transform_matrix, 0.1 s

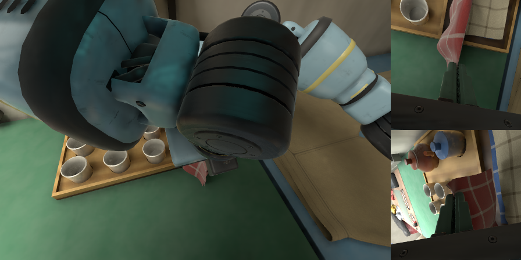R 593 -6 926, 7 72 -69, 13 -69 -71, 2. L 402 -38 927, 41 3 -91, 18 -98 5, 2. Base. Head -5 49. Camera 225 -7 1194, 65 -5 -76, -8 -100 0
right matrix: 0.989 0.131 0.068 0.593 0.042 -0.691 0.721 -0.006 0.142 -0.710 -0.689 0.926; gripper: 0.002
left matrix: 0.896 0.184 0.405 0.402 0.189 -0.982 0.026 -0.038 0.402 0.053 -0.914 0.927; gripper: 0.002
base: 0.000 0.000 0.000
head: -0.081 0.860

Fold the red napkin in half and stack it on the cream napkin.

right matrix: 0.989 0.130 0.072 0.594 0.038 -0.691 0.722 -0.005 0.143 -0.711 -0.689 0.926; gripper: 0.004
left matrix: 0.897 0.183 0.403 0.402 0.189 -0.982 0.025 -0.038 0.400 0.054 -0.915 0.928; gripper: 0.000
head: -0.079 0.859
